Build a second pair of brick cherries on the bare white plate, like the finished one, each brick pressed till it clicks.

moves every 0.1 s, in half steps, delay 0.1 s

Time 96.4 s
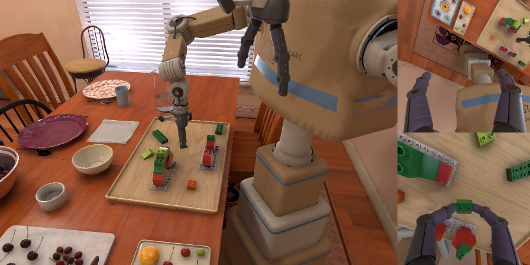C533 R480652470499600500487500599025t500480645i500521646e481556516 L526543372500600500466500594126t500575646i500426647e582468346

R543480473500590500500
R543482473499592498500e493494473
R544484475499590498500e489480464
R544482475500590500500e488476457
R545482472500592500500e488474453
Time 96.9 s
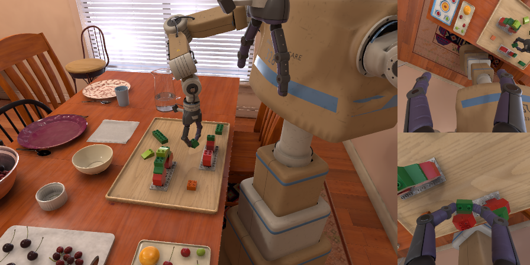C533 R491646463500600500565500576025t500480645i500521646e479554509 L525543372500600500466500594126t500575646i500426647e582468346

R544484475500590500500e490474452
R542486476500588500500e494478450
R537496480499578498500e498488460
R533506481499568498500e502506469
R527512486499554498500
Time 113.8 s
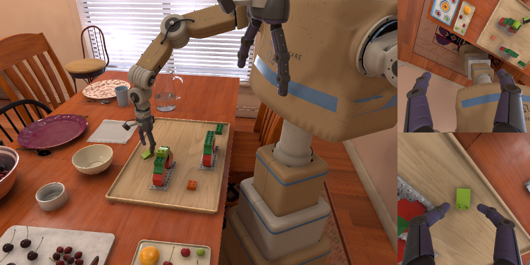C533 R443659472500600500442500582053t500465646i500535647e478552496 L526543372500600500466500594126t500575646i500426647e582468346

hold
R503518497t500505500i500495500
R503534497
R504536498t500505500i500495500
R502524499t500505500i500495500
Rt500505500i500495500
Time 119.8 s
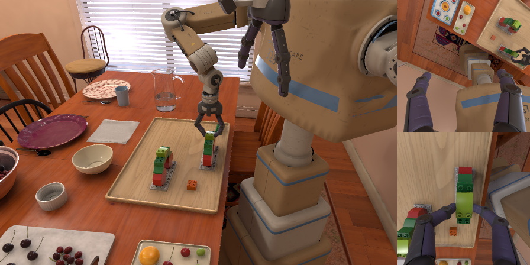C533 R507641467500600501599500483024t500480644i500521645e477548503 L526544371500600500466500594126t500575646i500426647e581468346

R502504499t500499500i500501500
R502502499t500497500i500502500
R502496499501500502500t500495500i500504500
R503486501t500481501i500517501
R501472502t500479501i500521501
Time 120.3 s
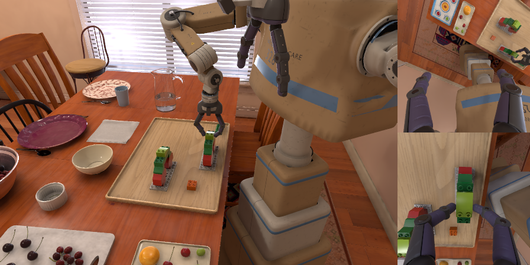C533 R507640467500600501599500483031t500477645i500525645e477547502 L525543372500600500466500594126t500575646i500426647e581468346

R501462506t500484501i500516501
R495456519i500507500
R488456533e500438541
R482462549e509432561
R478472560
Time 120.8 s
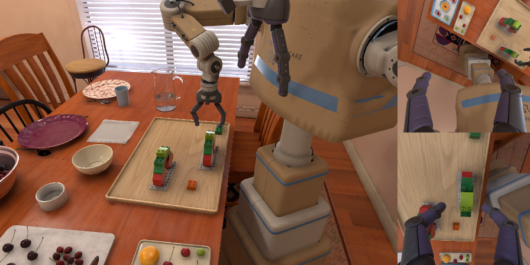C533 R505630471499600501599501483070t500456646i500543647e477537507 L526543371500600500466500594126t500575646i500426647e582468346

R478486560
R480498554
R483502542
R491502524
R498502510
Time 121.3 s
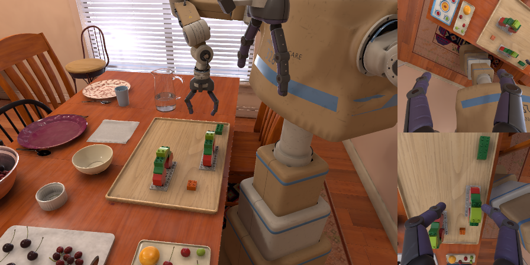C533 R499626485500600501599500483070t500456646i500543647e483532528 L526543372500600500466500594126t500575646i500426647e581468346

hold
hold
hold
hold
hold
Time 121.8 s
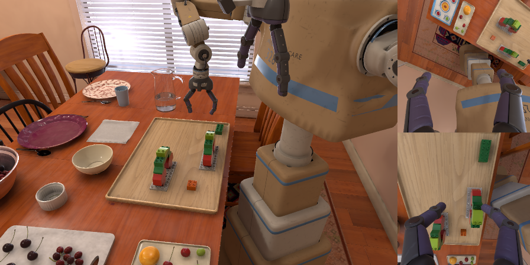C533 R499626487500600501599500483070t500456646i500543647e484532530 L525543372500600500466500594126t500575646i500426647e581468346

hold
hold
hold
hold
hold
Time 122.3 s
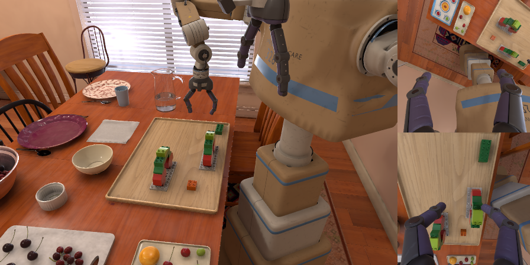C533 R499626487500600501599500483070t500456646i500543647e484532530 L526543372500600500466500594126t500575646i500426647e581468346

done
